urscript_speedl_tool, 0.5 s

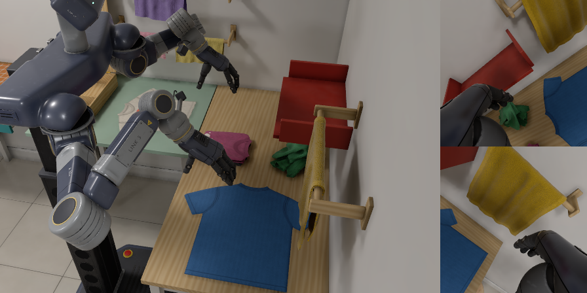R -31 732 767, 0 100 0, 99 0 -17, 96, tips 15 -12 123, 21 106 124, 4 106 125, -13 107 122, -28 104 102. L -13 717 1154, 0 100 0, -99 0 17, 96, tips 15 12 123, 21 -106 124, 4 -106 125, -13 -107 122, -28 -104 102. Base. Camera 1982, 0 64 77, 100 0 0

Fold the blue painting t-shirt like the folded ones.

speedl(in_tool([0.001, -0.001, 0.090, 0.00, 0.00, 0.00]), a=5) # right
rq_move(0) # right
set_thumb([0.000, 0.000, 0.000]) # right
set_index([0.000, 0.000, 0.000]) # right
set_middle([0.000, 0.000, 0.000]) # right
set_ring([0.000, 0.000, 0.000]) # right
set_little([0.000, 0.000, 0.000]) # right
speedl(in_tool([-0.001, 0.000, 0.090, 0.00, 0.00, 0.00]), a=5) # left
rq_move(0) # left
set_thumb([0.000, 0.000, 0.000]) # left
set_index([0.000, 0.000, 0.000]) # left
set_middle([0.000, 0.000, 0.000]) # left
set_ring([0.000, 0.000, 0.000]) # left
set_little([0.000, 0.000, 0.000]) # left
set_base([0.000, 0.000, 0.000])
